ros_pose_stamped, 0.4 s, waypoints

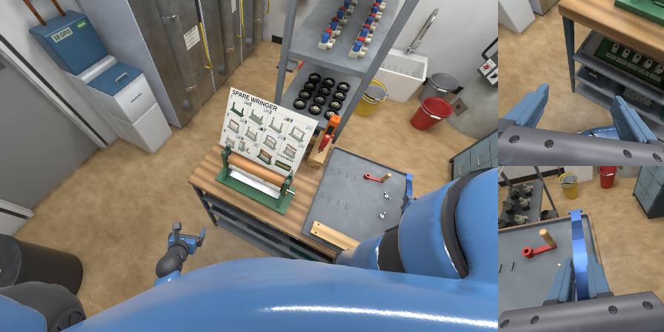R 294 -702 968, 62 -47 -63, -60 -80 0, 22. L 334 192 887, 66 -13 -74, -27 -96 -8, 94. Base. Camera 97 -11 1748, 50 -8 -86, -16 -99 0
right_pose: {position: {x: 0.2938, y: -0.7020, z: 0.9675}, orientation: {x: 0.857, y: -0.286, z: 0.405, w: 0.137}}
right_gripper: {position: 0.0216}
left_pose: {position: {x: 0.3339, y: 0.1924, z: 0.8874}, orientation: {x: 0.922, y: -0.141, z: 0.359, w: 0.014}}
left_gripper: {position: 0.0940}
base: {forward: 0.0000, left: 0.0000, turn_left: 0.000}

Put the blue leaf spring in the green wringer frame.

right_pose: {position: {x: 0.3211, y: -0.6349, z: 1.0228}, orientation: {x: 0.876, y: -0.214, z: 0.419, w: 0.105}}
right_gripper: {position: 0.0000}
left_pose: {position: {x: 0.3339, y: 0.1927, z: 0.8872}, orientation: {x: 0.922, y: -0.141, z: 0.359, w: 0.014}}
base: {forward: -0.0001, left: 0.0000, turn_left: 0.000}
